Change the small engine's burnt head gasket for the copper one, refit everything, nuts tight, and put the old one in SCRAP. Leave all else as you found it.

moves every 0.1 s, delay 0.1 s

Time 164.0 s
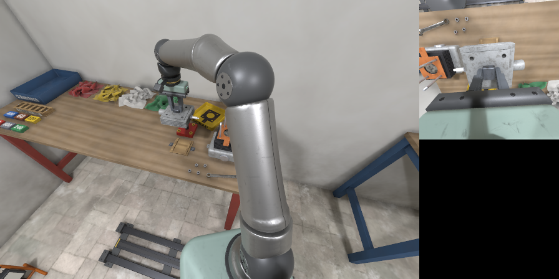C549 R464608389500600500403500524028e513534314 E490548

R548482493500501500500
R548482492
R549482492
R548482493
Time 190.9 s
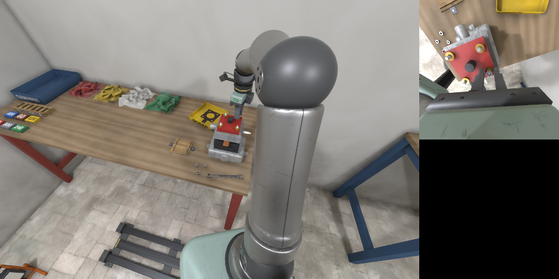C549 R527615387500600500541500591021e525526302 E490548

R500500500499445500500
R500500500499445500500
R500500500500445501500e511500500
R500500500500445501500
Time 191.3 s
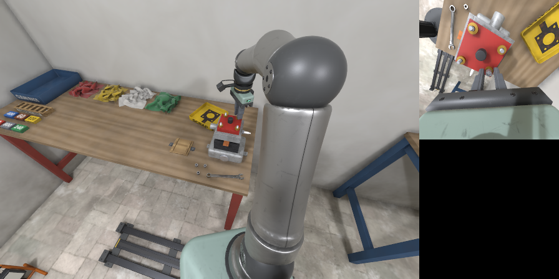C549 R527615387500600500449500586021e529526302 E490548

R501500500500445500500
R500500500500445500500
R500500500500445500500
R500500500499445500500
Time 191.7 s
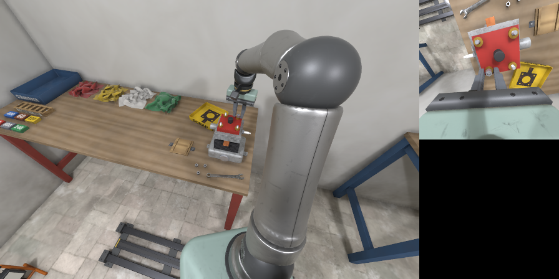C549 R527615387500600500404500529021e532526302 E490548

R500500500499445500500
R500499500500445500500
R500500500500445500500
R500500500500445500500
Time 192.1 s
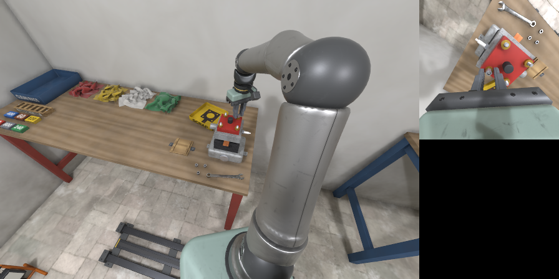C549 R527615387501600500415500447021e535526302 E490548

R500500500500445501500
R501500499500445500500
R501500500500444500500e512502501
R500500500500445500500
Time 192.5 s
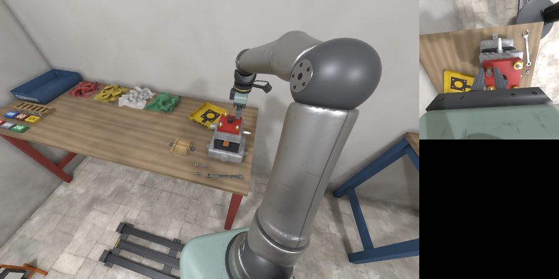C549 R527615387500600500495500400021e540527302 E490548

R500500500500445500500
R499500500500445500500
R500500500500446500500
R500500500500453500500
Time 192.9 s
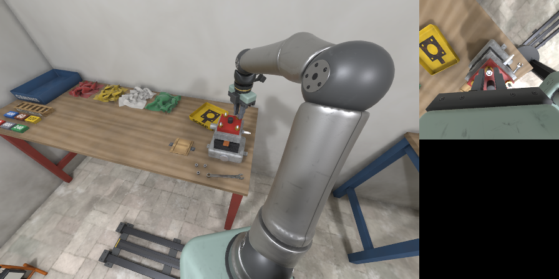C549 R527615387500600500571500430021e544528302 E490548

R500500500500463500479
R500500500500479500500
hold
hold
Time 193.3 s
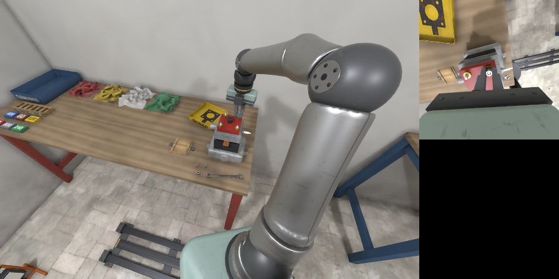C549 R527615387500600500591500459013e546528303 E490548

R500500500500503500500
R500500500500516500500
R500500500500530500500
R500500500500543500500
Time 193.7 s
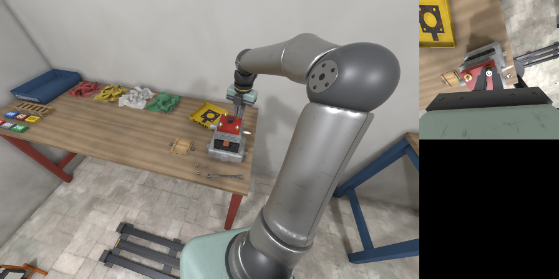C549 R527615387500600500579500438012e544528303 E490548

R500500500500551500500
R500500500500554500500
R500500500500555500500
R500500500500555500500
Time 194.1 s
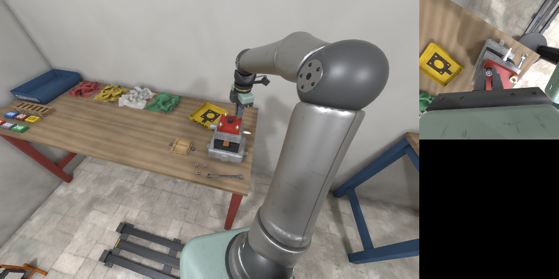C549 R527615387500600500509500400012e540527302 E490548

R500500500500555500500
R500500500500555500500
R500500500500555500500
R500500500500555500500e495500500
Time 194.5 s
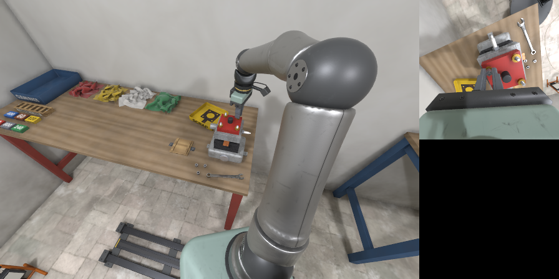C549 R527615387500600500439500421012e537527302 E490548

R500500500500555500500
R500500500500555499500
R500500500500555499500
R500500500500555500500
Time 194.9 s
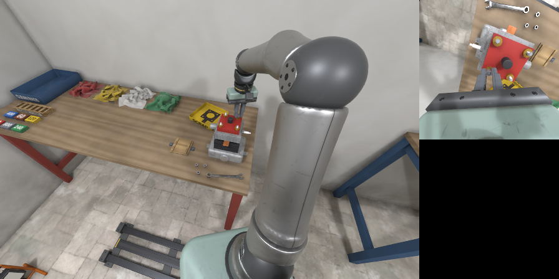C549 R527615387500600500400500504012e533526302 E490548

R500500500500556500500
R500500500500555500500
R500500500500555500500
R500500500500555500500
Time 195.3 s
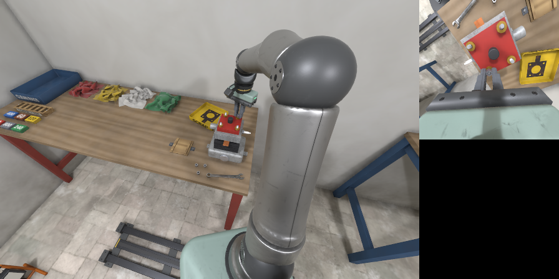C549 R527615387500600499430500571012e530526302 E490548

R500500500500555499500
R500500500500555499500
R500500500501555500500
R500500500501555500500
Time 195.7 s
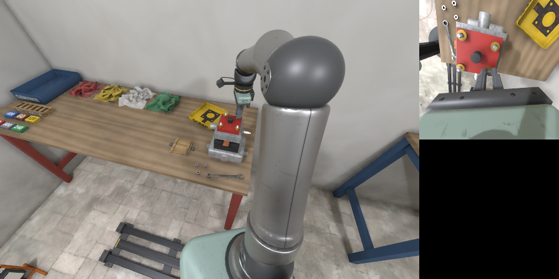C549 R527615387500600500518500598012e526526302 E490548

R500500500500554500500
R500500500500547500500
R500500500500537500510e499500500
R500500500500521500509
